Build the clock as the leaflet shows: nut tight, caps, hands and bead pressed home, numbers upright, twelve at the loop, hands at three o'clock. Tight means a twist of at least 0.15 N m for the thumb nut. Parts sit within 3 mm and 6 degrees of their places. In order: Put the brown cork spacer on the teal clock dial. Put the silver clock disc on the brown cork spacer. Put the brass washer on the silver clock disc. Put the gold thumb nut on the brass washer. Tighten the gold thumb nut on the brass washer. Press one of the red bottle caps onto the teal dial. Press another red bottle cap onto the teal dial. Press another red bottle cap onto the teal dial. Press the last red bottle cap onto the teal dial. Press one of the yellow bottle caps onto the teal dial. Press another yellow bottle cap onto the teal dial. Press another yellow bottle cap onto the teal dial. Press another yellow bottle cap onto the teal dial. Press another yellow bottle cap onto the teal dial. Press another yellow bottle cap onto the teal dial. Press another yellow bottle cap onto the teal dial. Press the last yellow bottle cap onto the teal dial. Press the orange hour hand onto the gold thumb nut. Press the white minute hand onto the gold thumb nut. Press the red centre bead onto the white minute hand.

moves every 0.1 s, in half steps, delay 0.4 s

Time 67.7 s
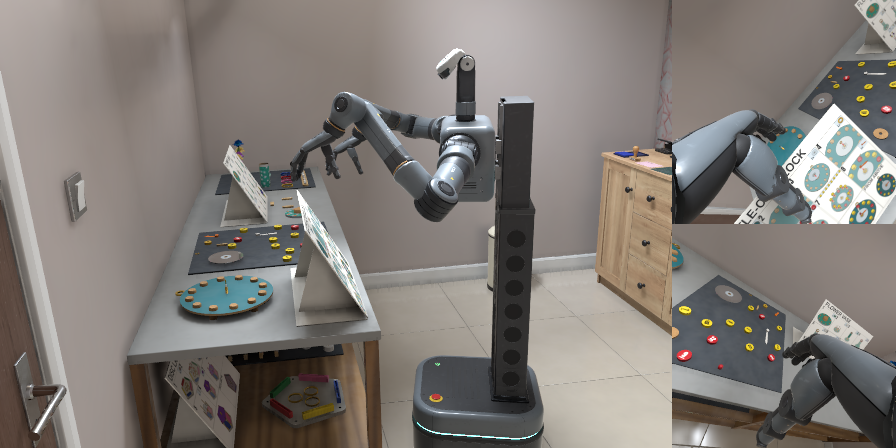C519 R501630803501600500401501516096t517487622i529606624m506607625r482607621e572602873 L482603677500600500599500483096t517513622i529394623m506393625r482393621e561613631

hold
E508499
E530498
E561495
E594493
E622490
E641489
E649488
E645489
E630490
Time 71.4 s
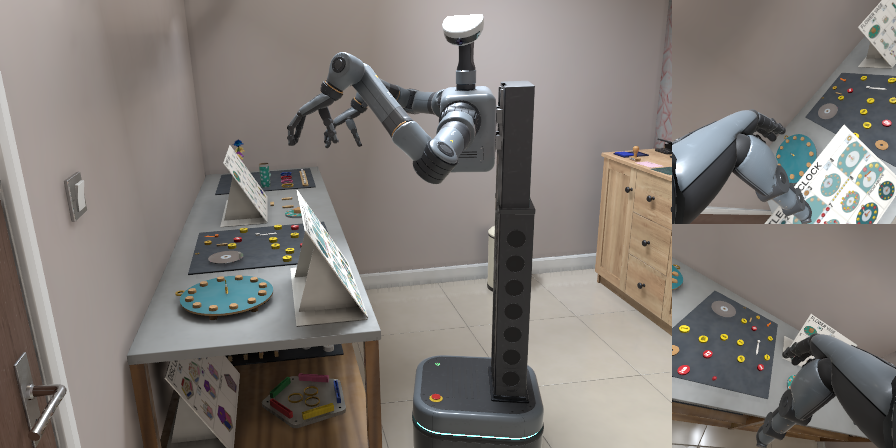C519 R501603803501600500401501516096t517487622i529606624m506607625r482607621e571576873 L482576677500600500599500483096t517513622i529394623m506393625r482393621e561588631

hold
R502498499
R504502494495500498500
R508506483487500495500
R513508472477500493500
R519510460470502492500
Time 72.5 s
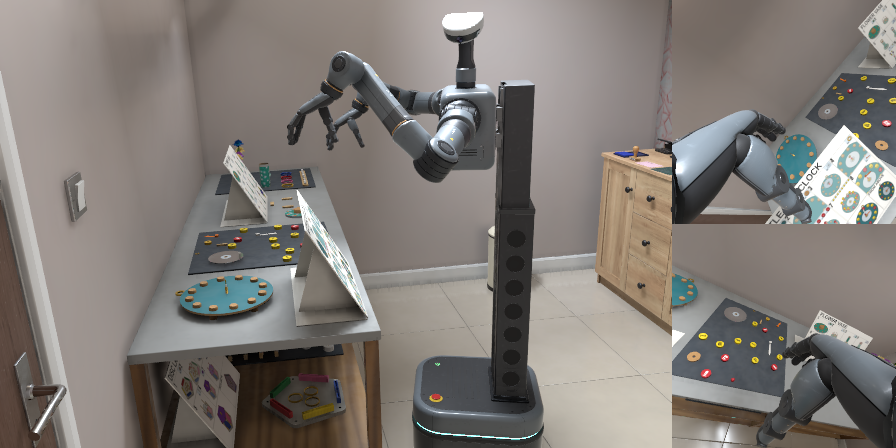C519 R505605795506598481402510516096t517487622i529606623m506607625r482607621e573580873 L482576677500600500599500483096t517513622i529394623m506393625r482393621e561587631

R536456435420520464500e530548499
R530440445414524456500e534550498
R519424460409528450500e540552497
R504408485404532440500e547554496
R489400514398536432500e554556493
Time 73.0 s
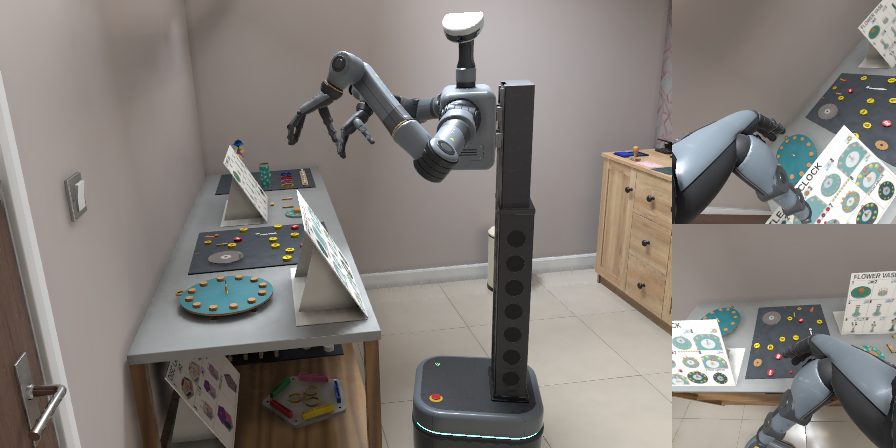C519 R514602777520574435408537514096t517487622i529606623m506607625r482607621e577588873 L482576677500600500599500483096t517513622i529394623m506393625r482393621e561587631

R471400546394540428500e563556489
R454408583391542420500e568554486
R439428621386542416500e576550483
R429458656382542411500e580546478
R427496686377540409500e588542475
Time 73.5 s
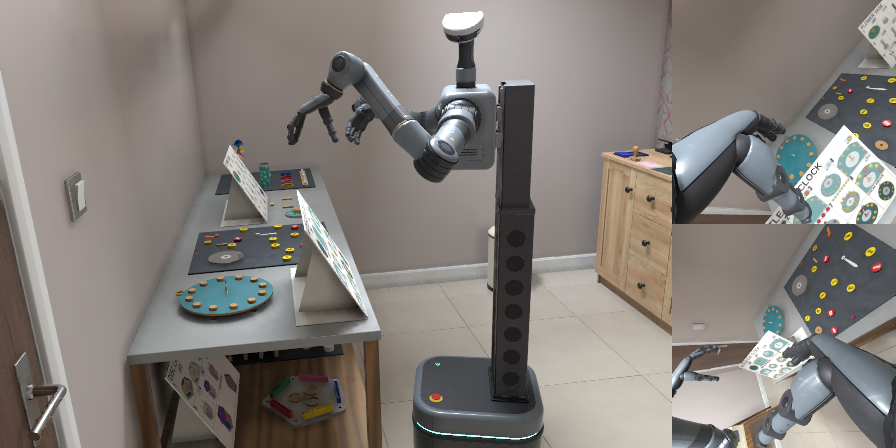C519 R517577769511489401439578485096t517487622i529606623m506607625r482607621e588601872 L482576677500600500599500483096t517513622i529394623m506393625r482393621e561587631

R436540710374542408500e592536471
R452584722372542409500e595528467
R480626725368544413500e598520464
R514664718365548417500e602512459
R551690697366550423500
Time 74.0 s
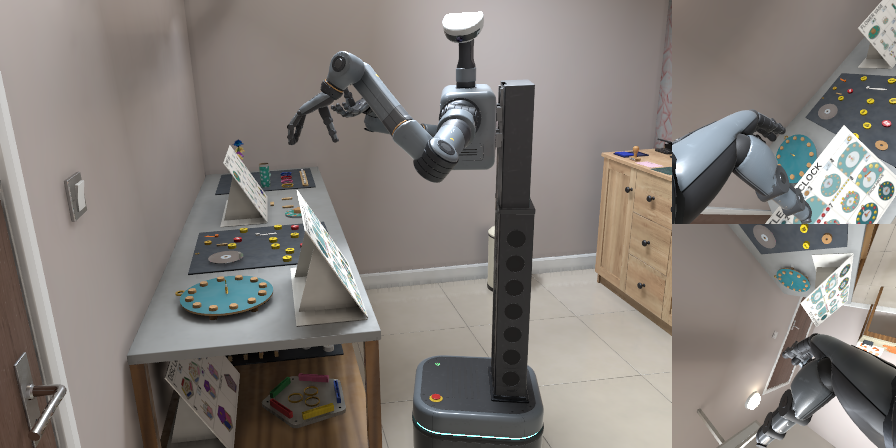C519 R496561811433431473484549414096t517487622i529606623m506607625r482607621e613614867 L482576677500600500599500483096t517513622i529394623m506393625r482393621e561587631

R585698670372554431500
R606684654392558437500e583488460
R614646648428556445500e558490469
R620612641460548446500e538490478
R628588626474538444500e530490484
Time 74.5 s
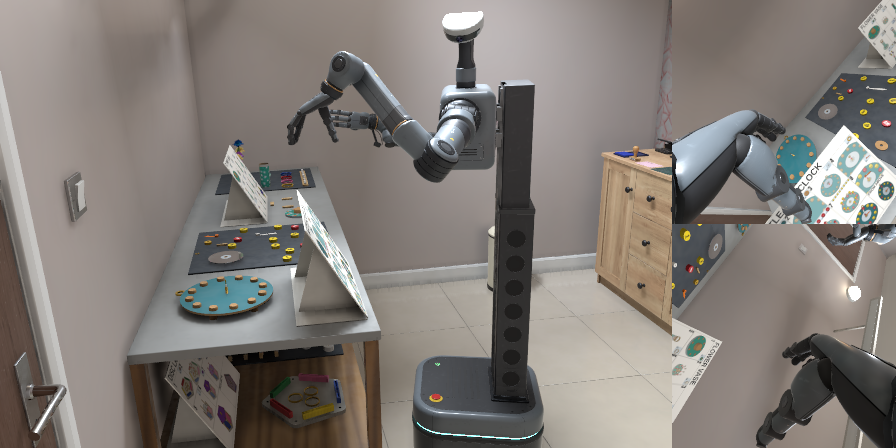C519 R497603870414519548449459425096t517487622i529606623m506607625r482607621e640615858 L482576677500600500599500483096t517513622i529394623m506393625r482393621e561587631

R633570597477528445500e525488486
R635556568473518451500e523488487
R628540540471508456500e524486489
R620528517470500463500e523486492
R606514502471494471500e521484493
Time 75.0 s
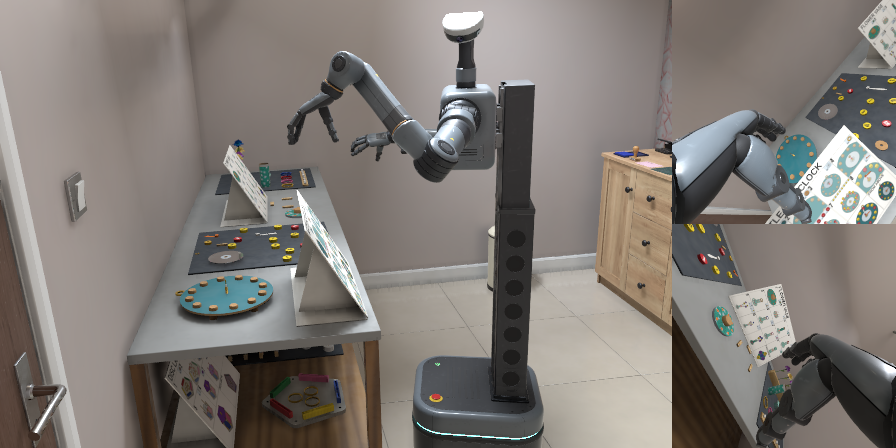C519 R527637904459575551409466476096t517487622i529606623m506607625r482607621e650612853 L482576677500600500599500483096t517513622i529394623m506393625r482393621e561587631

R597502491471488476500e518484492
R584492481472484482500e515484495
R573484477474484488500e515486495
R562480476479482492500
R552478478482482495500
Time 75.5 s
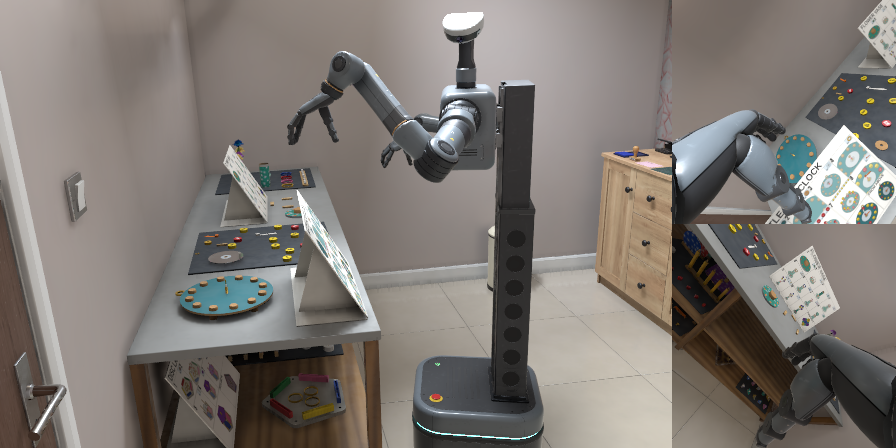C519 R563648912495596528401499485096t517487622i529606623m506607625r482607621e657607849 L482576677500600500599500483096t517513622i529394623m506393625r482393621e561587631

R542478481484484499500
R534480482487486500500
R526482486491488500500
R520486491494492501500
R511492495496494500500
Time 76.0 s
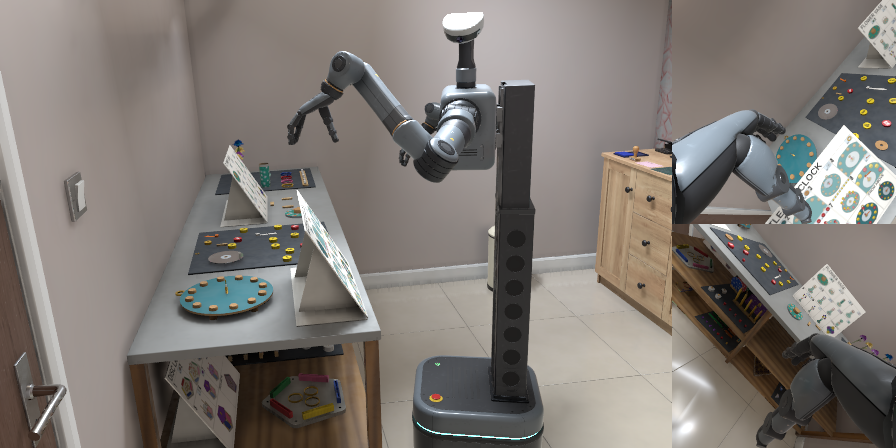C519 R581644905501600507405503470096t517487622i529606623m506607625r482607621e661604847 L482576677500600500599500483096t517513622i529394623m506393625r482393621e561587631

R505496497
hold
hold
hold
E493501
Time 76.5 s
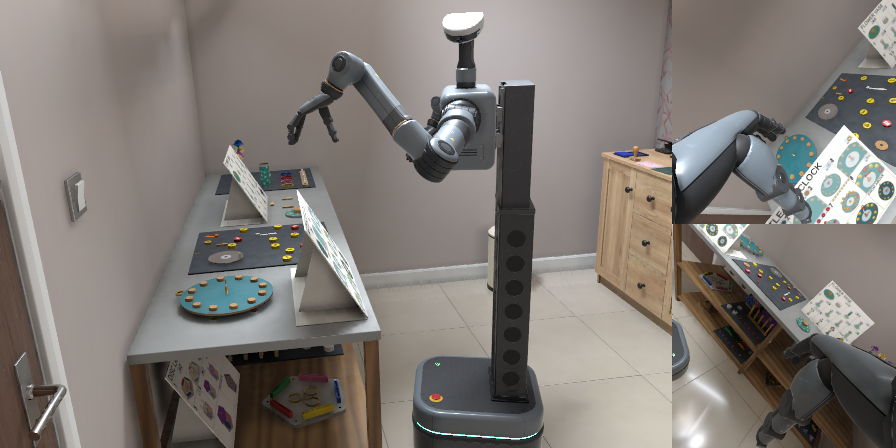C519 R586640902500600500408500462096t517487622i529606623m506607625r482607621e662602847 L482576677500600500599500483096t517513622i529394623m506393625r482393621e561587631

E478503
E456506
E431508
E406511
E383514
E363516
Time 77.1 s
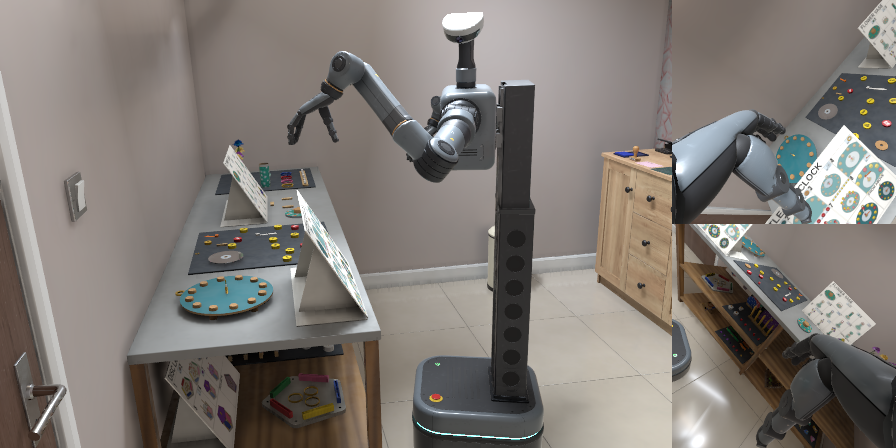C519 R587640902500600500408500462096t517487622i529606623m506607625r482607621e662602847 L482576677500600500599500483096t517513622i529394623m506393625r482393621e561587631

E345518
E332520
E323521
E319521
E319521
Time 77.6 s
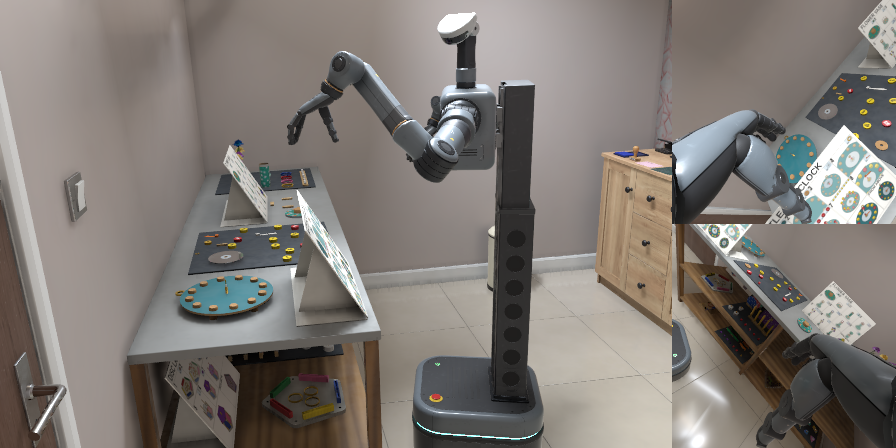C519 R587640902500600500408500462096t517487622i529606623m506607625r482607621e662602847 L482576677500600500599500483096t517513622i529394623m506393625r482393621e561587631

E324521
E332520
E345518
E361516
E382514
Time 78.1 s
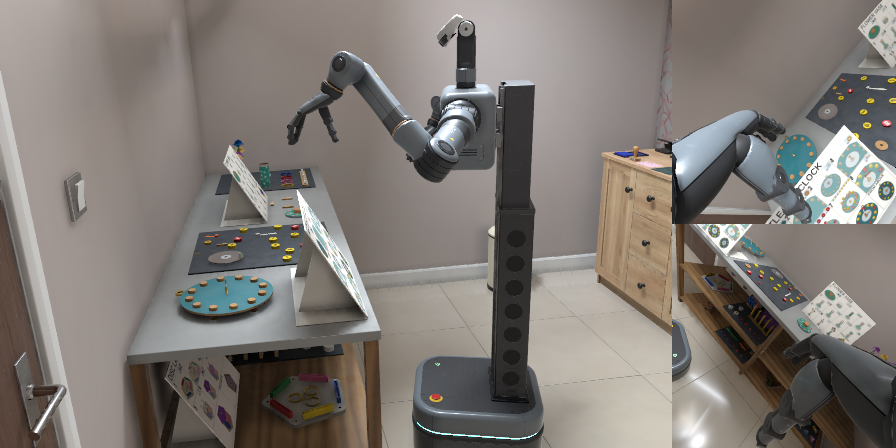C519 R587640902500600500408500462096t517487622i529606623m506607625r482607621e662602847 L482576677500600500599500483096t517513622i529394623m506393625r482393621e561587631

E405511
E431508
E458505
hold
hold
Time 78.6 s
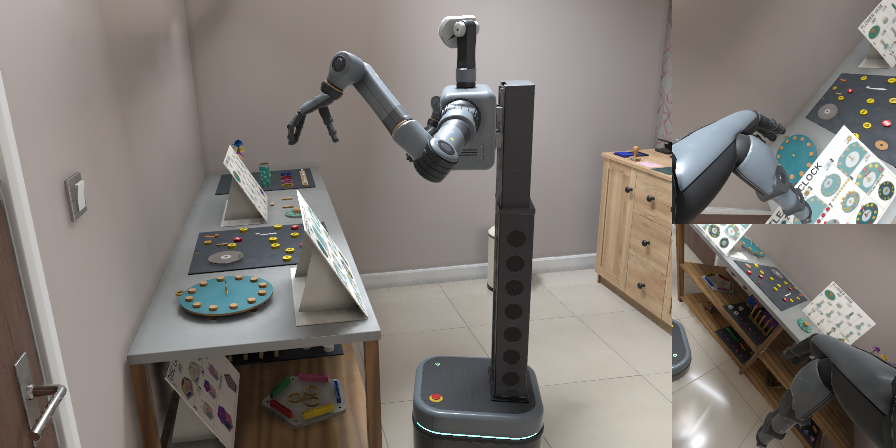C519 R587640902500600500408500462096t517487622i529606623m506607625r482607621e662602847 L482576677500600500599500483096t517513622i529394623m506393625r482393621e561587631

hold
hold
hold
hold
hold
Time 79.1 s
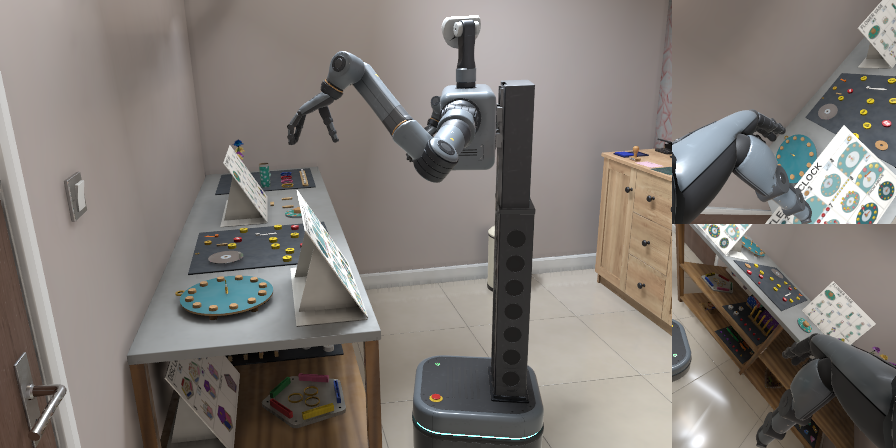C519 R587640902500600500408500462096t517487622i529606623m506607625r482607621e662602847 L482576677500600500599500483096t517513622i529394623m506393625r482393621e561587631

B501500503
B502500509
R498500500 B503500518
B505500527
L500500498 B507500535
R496500499 B509500542
L499502498 B510500547
R498500499 B511501554
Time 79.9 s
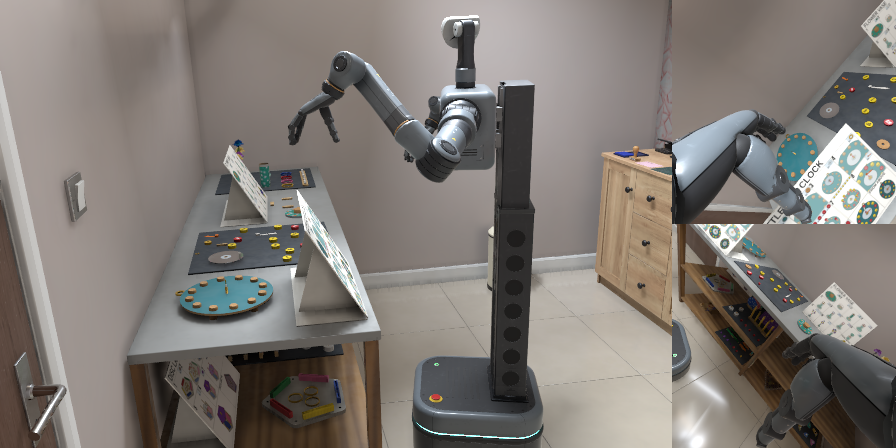C519 R581640901500600500409500459096t517487622i529606623m506607625r482607621e657602849 L483576674500600500599500486096t517513622i529394623m506393625r482393621e565587629

L501500498 B512501560
B514501565
B515501569
R498500499 B516501574
B516501579
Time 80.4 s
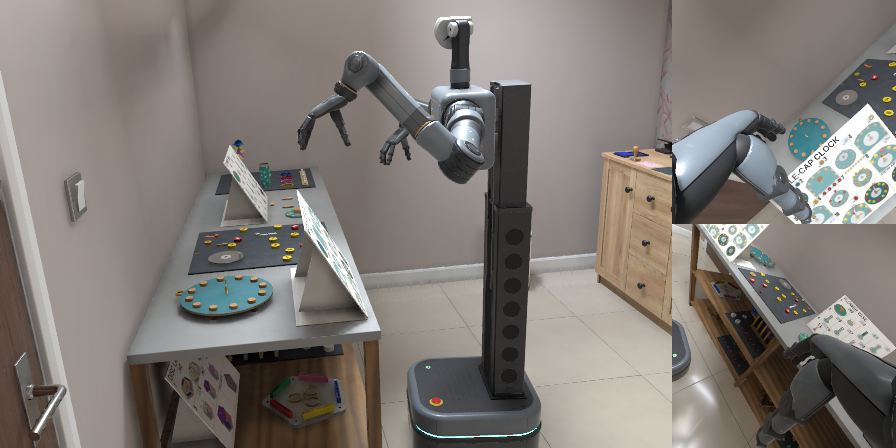C519 R554640895500600500416500446096t517487622i529606623m506607625r482607621e638603854 L492576655500600500600500501096t517513622i529394623m506393625r482393621e578587624

L501500498 B517501582
R500498497 B517502584
B518502585
B518502585
B518502583
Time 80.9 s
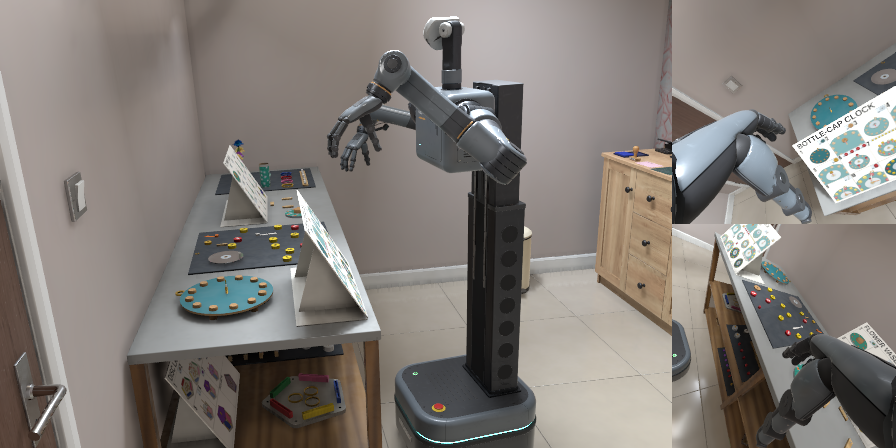C519 R505640871500600500435500424096t517487622i529606623m506607625r482607621e594603857 L515576624500600500595500530096t517513622i529394623m506393625r482393621e610587619

B517502582
B517502581
B517502580
B516502576
B515501572
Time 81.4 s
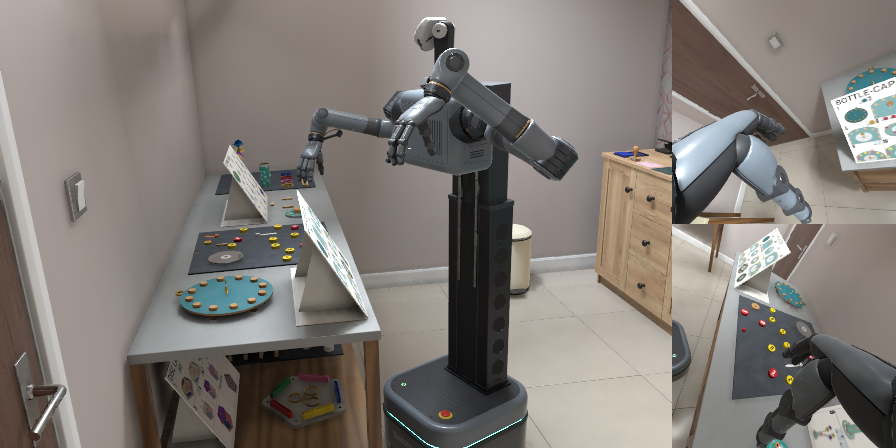C519 R463640830500600500462500407096t517487622i529606623m506607625r482607621e552603845 L550576599500600500581500558096t517513622i529394623m506393625r482393621e642587624

R501500502 B514501567
B513501563
B512501559
L500500500 B511501552
R500500502 B510501545
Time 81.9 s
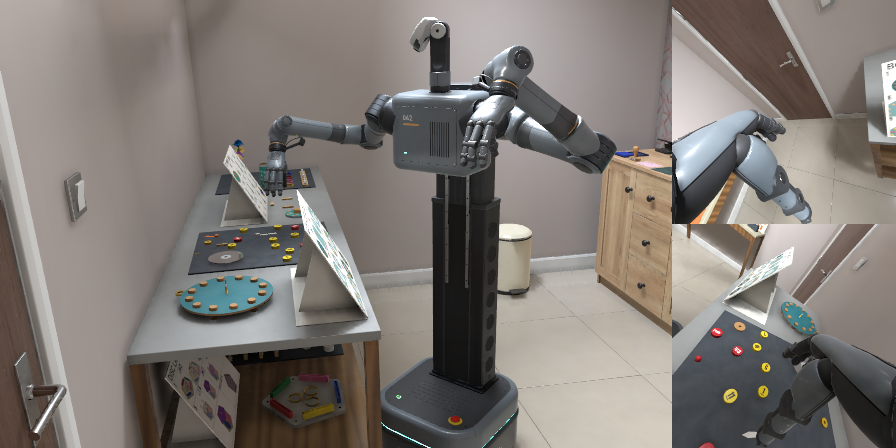C519 R439640788500600500488500401096t517487622i529606623m506607625r482607621e524602828 L584576587500600500563500577096t517513622i529394623m506393625r482393621e663587634

B508501538
B506501531
L498498502 B505501524
R502500504 B503501517
R500500504 L498500500 B502501509
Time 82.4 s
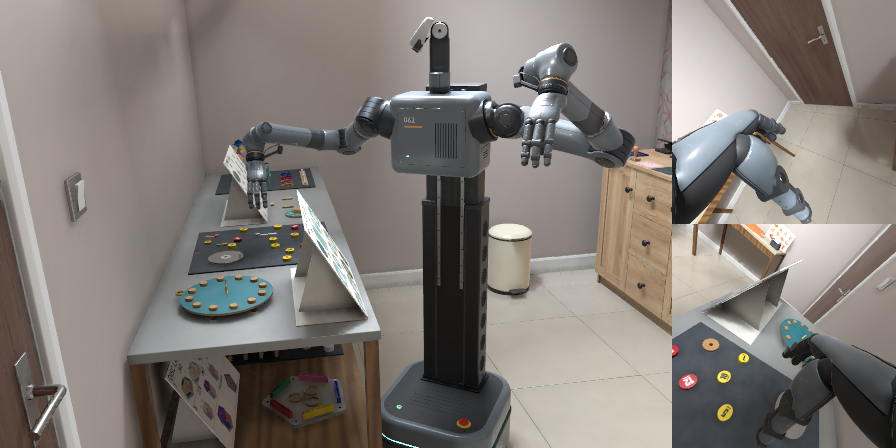C519 R428640751500600500509501400096t517487622i529606623m506607625r482607621e504602808 L612576585500600500546500589096t517513622i529394623m506393625r482393621e680587647

hold
hold
B500500500
Rm500498500
Rm500481499r501490501
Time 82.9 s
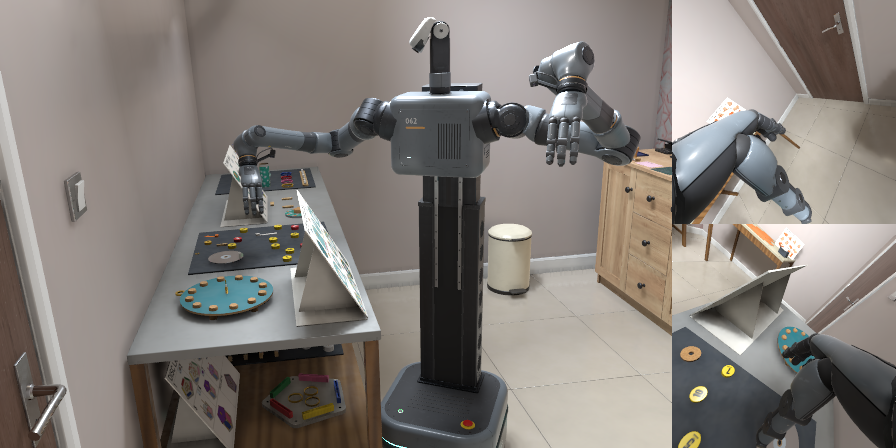C519 R427640737500600501517501401096t517487622i529606623m506607625r482607621e497602799 L622576585500600500539500592096t517513622i529394623m506393625r482393621e685587652

Rm500456486r504458495
Ri500499500m500444464r505436468
Rm500456457r504447448
Rm500480467r501474453
hold
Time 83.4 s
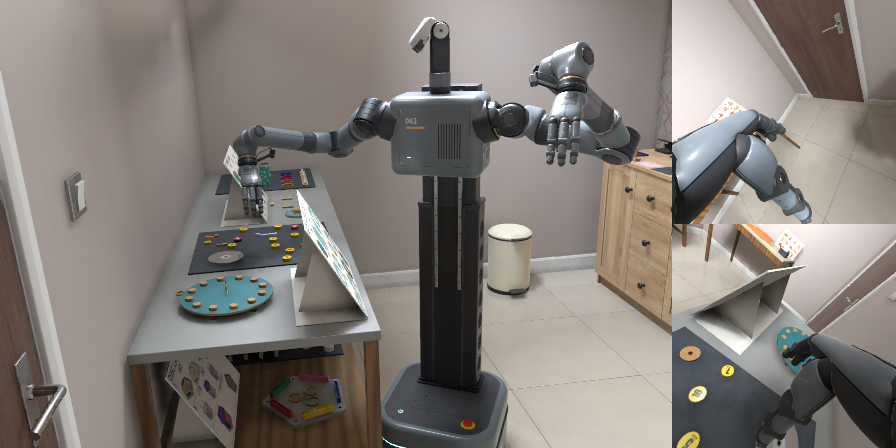C519 R426640737500600500517500401096t517487622i529606623m506602625r482605621e497603799 L622576585500600500539500592096t517513622i529394623m506393625r482393621e685587652

Rm500498493r500500492
Ri500499501m500499496r500500497
R508502500500496500500t500506502i499489502m500500497
R518506499500488500500t500511502i499483500
R538522498500474500500t500512502i499486499
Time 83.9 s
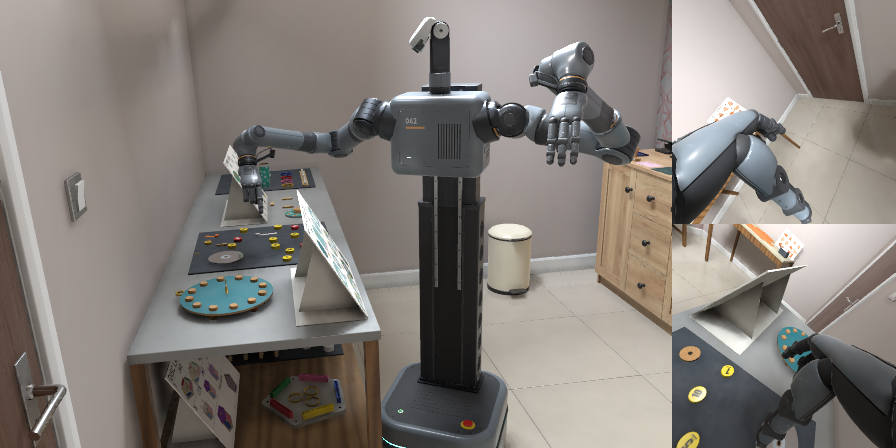C519 R426640737500600500517500401071t517487622i529605624m506544579r487540570e497603799 L622576585500600500539500592096t517513622i529394623m506393625r482393621e685587652

R558540497500460500500t500511500i499490493
R576558497500446500500t500510494i500490486
R586570496500438498500t500509491i500492488
R590576496500436498500t500511485i500497493
R592578494500434498500t500508494i500499500
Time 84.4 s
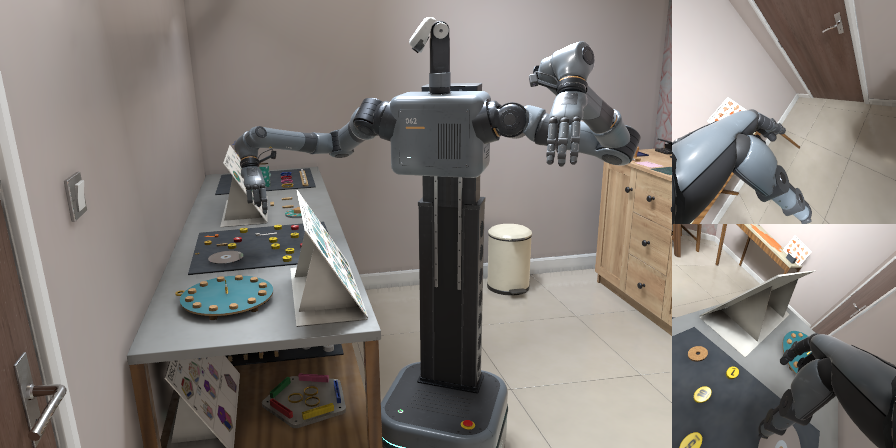C519 R432644737500600500530500405051t517498624i527588624m506544575r487540567e500603800 L622576585500600500538500592096t517513622i529394623m506393625r482393621e685587652

R592578494500436500500t500510500i499491497m500500497r500500498
R588578496500438500500t500501497i500499498m500500499r500500499
R576572497500446500500t500505498i499495499m500500499r500500499
R560560497500458500500t500497496i501505500m500500502r500500501
R542544498500470500500t500498498i500503500
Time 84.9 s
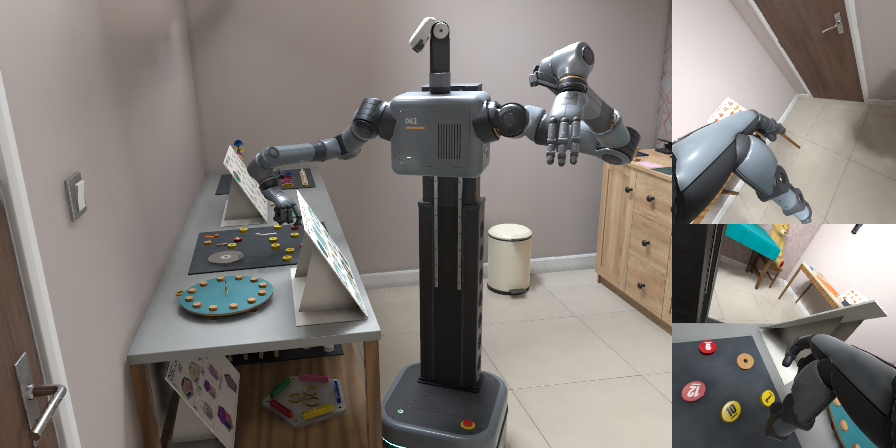C519 R453661736500600500573500432032t517513612i527580612m506544575r487540567e503605800 L622576585500600500538500592096t517513622i529394623m506393625r482393621e685587652

R524530499500482500500t500497498m500500501
R512516499500492500500
hold
hold
hold
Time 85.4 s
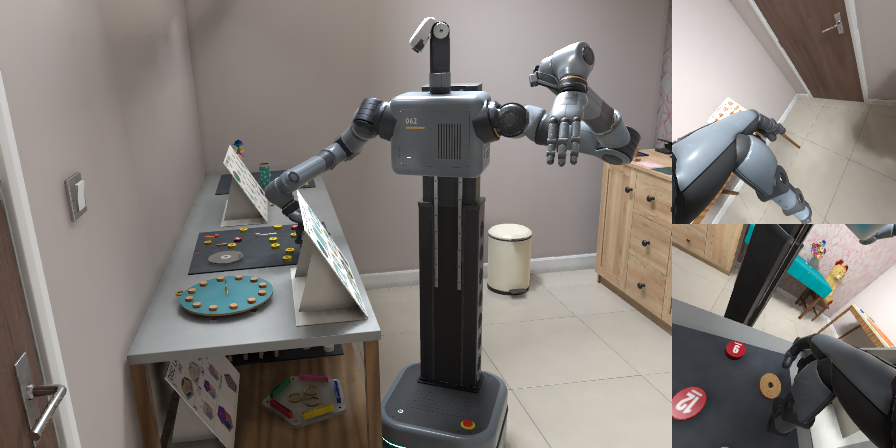C519 R471678735500600500595500470029t517516610i527577610m506544575r487540567e504606800 L622576585500600500538500592096t517513622i529394623m506393625r482393621e685587652

Re484484503
Re472466507
Re466458506
hold
Re488486501
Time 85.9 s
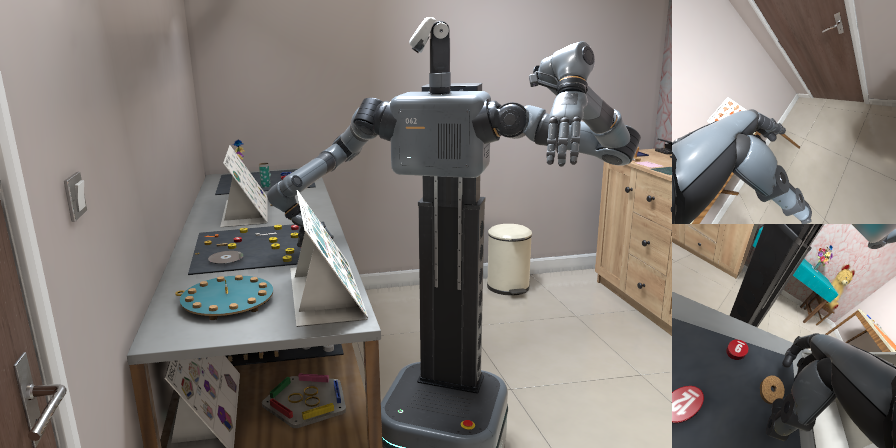C519 R473680735500600500596500474030t517514609i527579610m506544575r487540567e504606800 L622576585500600500539500592096t517513622i529394623m506393625r482393621e685587652

hold
R500500500
hold
hold
R500502500
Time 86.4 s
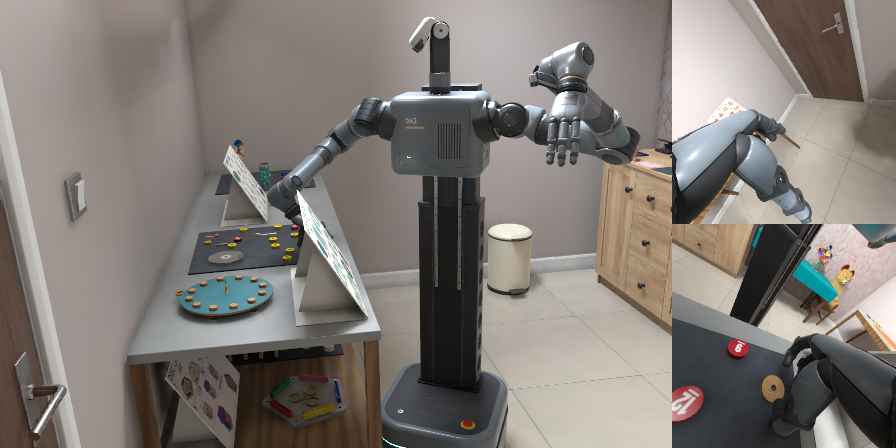C519 R473680735500600500596500474030t517514609i527579610m506544575r487540567e498598801 L622576585500600500539500592096t517513622i529394623m506393625r482393621e685587652

R500506500
R500510500500498500500
R500510500
R498510500
R498512500
R500512500
R500512500
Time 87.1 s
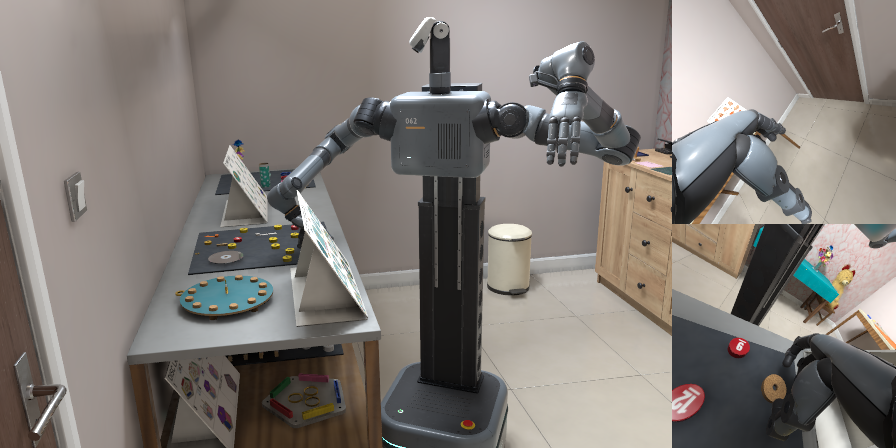C519 R473682735500600500597500474030t517514609i527579610m506544575r487540567e497599801 L622576585500600500538500592096t517513622i529394623m506393625r482393621e685587652

R500510500
R500510500
R500510500t500501499i500498499
R500508500t500502500m500500499r500500499
R500506500t500501499m500499500r500501500
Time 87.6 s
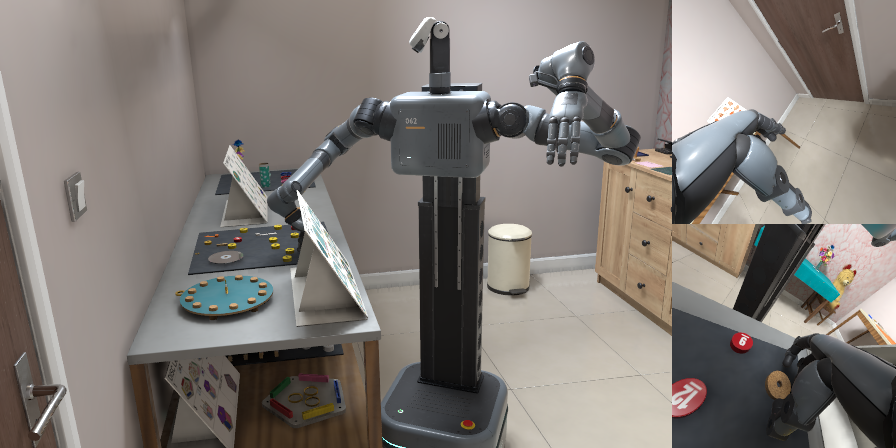C519 R473685735500600500597500474030t517514609i527579610m506544575r487540567e497600800 L622576585500600500539500592096t517513622i529394623m506393625r482393621e685587652

R500506500m500499500r500501500
R500504500m500500501r500500501
R500500500
hold
hold
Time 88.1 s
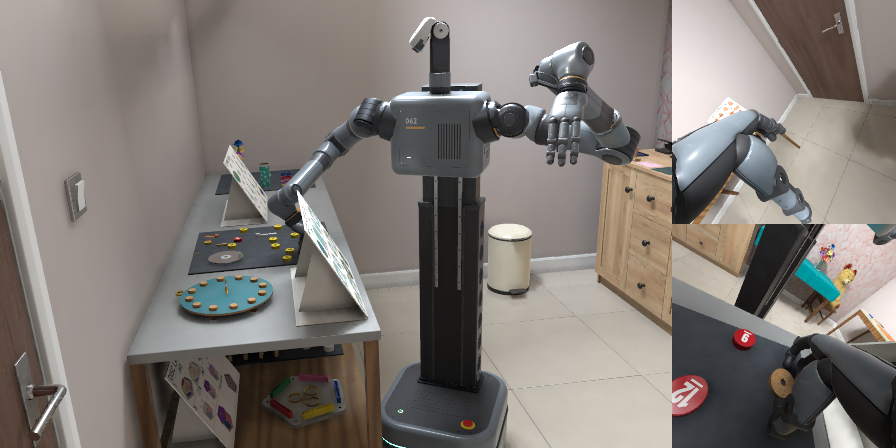C519 R473687735500600500597500474028t517516608i527577609m506543575r487541567e497601799 L622576585500600500539500592096t517513622i529394623m506393625r482393621e685587652

hold
hold
hold
hold
hold
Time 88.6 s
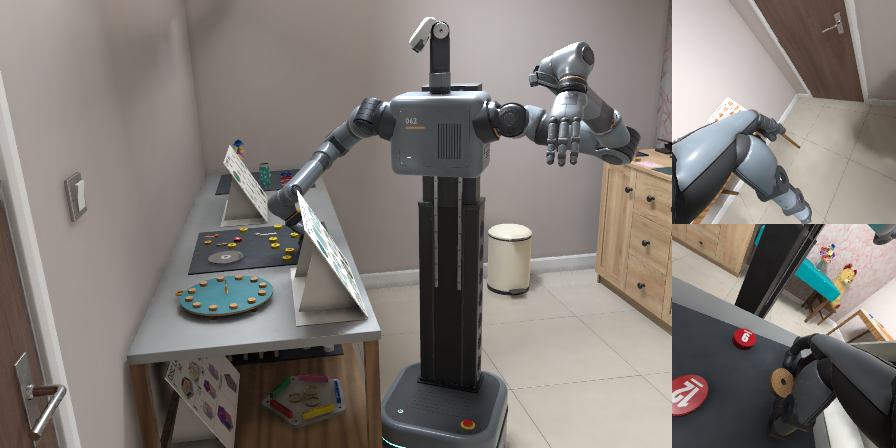C519 R473687735500600500597500474028t517516608i527577609m506544576r487540567e497601799 L622576585500600500539500592096t517513622i529394623m506393625r482393621e685587652

Rt500503500i500497500
Rt500505500i500495500
hold
Rt500504500i500495500
Ri500495500
Rt500500499i500499500m500500499r500500499
Rt500502499i500498499m500499497r500500497
R500502500
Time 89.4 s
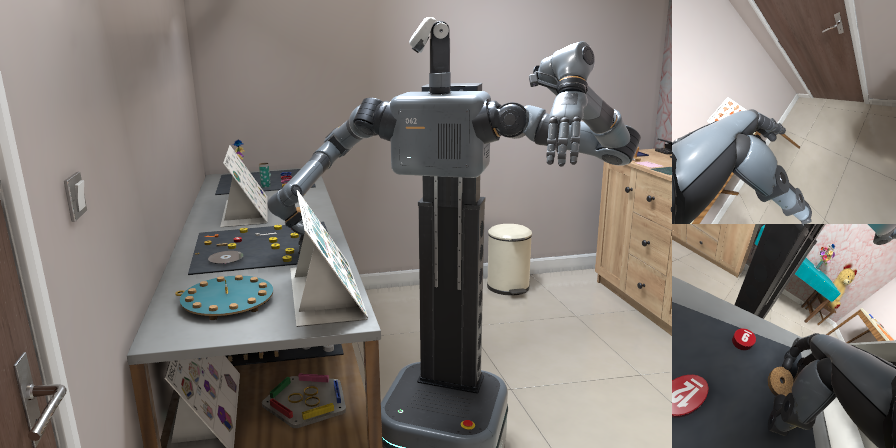C519 R473688735500600500597500474022t517520608i526572609m506544576r487540567e497601799 L622576585500600500539500592096t517513622i529394623m506393625r482393621e685587652

R500500500t501504500i500496499m500500497r500500497
R500496500m500500497r500500497
R500490500m500500497r500500497
R500484500t501504499i500496499m500500497r500500497
R500478500t500504499m500500497r500500497
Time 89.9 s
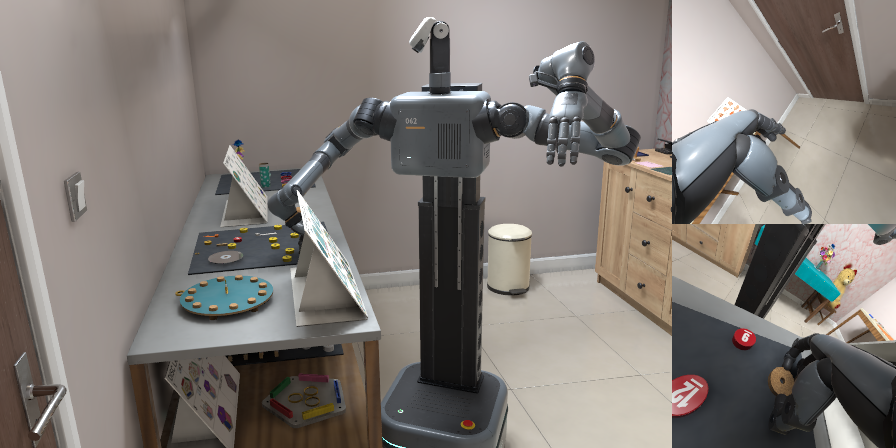C519 R473688735500600500597500474020t517520607i526571609m506543573r487540564e497601799 L622576585500600500539500592096t517513622i529394623m506393625r482393621e685587652

R500480500
R500484500m500500497r500501498
R500490500
hold
Rt501504499i500496499m500501499r500501499
